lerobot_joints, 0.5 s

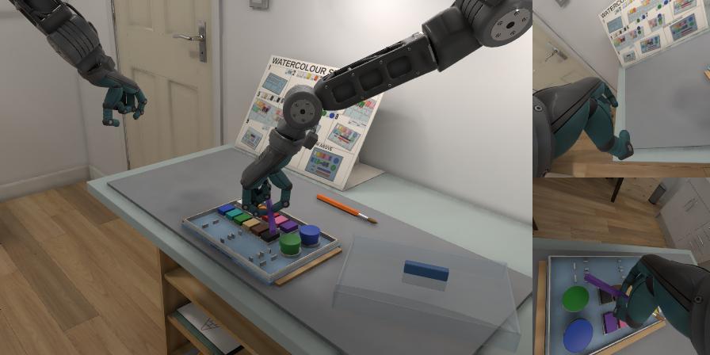R joints 50 23 -122 104 38 -40 -6, 166 -13 63, 9 -23 -97, -35 90 -25, 1, tips 17 34 106, 18 56 109, 7 45 62, -10 43 56. L joints -9 93 -61 128 -29 -35 108, 256 362 175, 0 0 -100, -99 15 0, 31, tips 16 -15 107, 16 -79 108, 6 -43 74, -10 -40 66. Torso joints 557. Base. Camera -618 -257 507, 87 28 -41, 32 -95 3
{"right_j1.pos": 50.3, "right_j2.pos": 23.1, "right_j3.pos": -122.0, "right_j4.pos": 104.3, "right_j5.pos": 38.1, "right_j6.pos": -40.2, "right_j7.pos": -6.2, "right_grip.pos": 1, "right_thumb_x.pos": 17.4, "right_thumb_y.pos": 34.5, "right_thumb_z.pos": 106.1, "right_index_x.pos": 18.4, "right_index_y.pos": 56.3, "right_index_z.pos": 108.7, "right_middle_x.pos": 6.7, "right_middle_y.pos": 44.7, "right_middle_z.pos": 62.5, "right_ring_x.pos": -10.0, "right_ring_y.pos": 43.1, "right_ring_z.pos": 56.0, "left_j1.pos": -8.7, "left_j2.pos": 92.6, "left_j3.pos": -60.8, "left_j4.pos": 128.2, "left_j5.pos": -29.1, "left_j6.pos": -34.5, "left_j7.pos": 107.7, "left_grip.pos": 32, "left_thumb_x.pos": 15.6, "left_thumb_y.pos": -15.0, "left_thumb_z.pos": 107.2, "left_index_x.pos": 15.8, "left_index_y.pos": -78.8, "left_index_z.pos": 107.6, "left_middle_x.pos": 6.1, "left_middle_y.pos": -43.1, "left_middle_z.pos": 73.6, "left_ring_x.pos": -9.8, "left_ring_y.pos": -40.1, "left_ring_z.pos": 65.7, "t1.pos": 556.8, "forward.pos": 0.0, "left.pos": 0.0, "turn_left.pos": 0.0}

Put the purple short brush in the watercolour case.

{"right_j1.pos": 52.5, "right_j2.pos": 9.1, "right_j3.pos": -128.2, "right_j4.pos": 98.8, "right_j5.pos": 52.0, "right_j6.pos": -45.6, "right_j7.pos": -35.4, "right_grip.pos": 0, "right_thumb_x.pos": 17.9, "right_thumb_y.pos": 41.1, "right_thumb_z.pos": 103.1, "right_index_x.pos": 19.5, "right_index_y.pos": 49.4, "right_index_z.pos": 104.9, "right_middle_x.pos": 6.7, "right_middle_y.pos": 44.8, "right_middle_z.pos": 62.5, "right_ring_x.pos": -9.9, "right_ring_y.pos": 42.3, "right_ring_z.pos": 55.8, "left_j1.pos": -8.7, "left_j2.pos": 92.8, "left_j3.pos": -60.8, "left_j4.pos": 128.4, "left_j5.pos": -29.0, "left_j6.pos": -34.5, "left_j7.pos": 107.8, "left_grip.pos": 33, "left_thumb_x.pos": 15.6, "left_thumb_y.pos": -15.1, "left_thumb_z.pos": 107.2, "left_index_x.pos": 15.5, "left_index_y.pos": -78.9, "left_index_z.pos": 107.6, "left_middle_x.pos": 6.1, "left_middle_y.pos": -43.2, "left_middle_z.pos": 73.1, "left_ring_x.pos": -9.8, "left_ring_y.pos": -40.1, "left_ring_z.pos": 65.8, "t1.pos": 555.5, "forward.pos": 0.0, "left.pos": 0.1, "turn_left.pos": 0.0}
